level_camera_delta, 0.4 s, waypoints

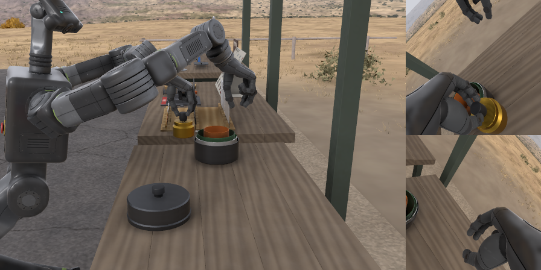R 101 259 1121, 1 100 0, 90 -1 43, 24, tips 15 27 124, 23 66 125, 7 66 125, -10 40 66, -21 39 60. L -68 323 1268, 8 100 -1, -99 8 8, 19, tips 15 -29 124, 23 -63 125, 6 -63 125, -10 -41 58, -21 -40 53. Camera 511, 0 30 95, 100 1 0

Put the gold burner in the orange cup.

R500500500500500500499t500501500i500500500r500500499l500500500 L574473547500500500485t500489497i500504499m500505498r500499499l500499499
